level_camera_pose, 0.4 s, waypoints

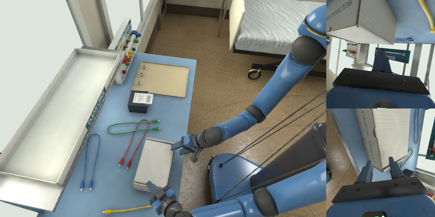R 75 909 401, -62 78 7, -77 -62 13, 47. L -52 880 225, -58 47 67, -76 -1 -64, 0. Base. Camera 1860, 0 81 58, 100 -1 0
R519727350438578507423438513047 L487720306442547567424499436000 B500500500

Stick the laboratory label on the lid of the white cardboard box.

R518725375424565501436424508038 L484718312459567562415497448005
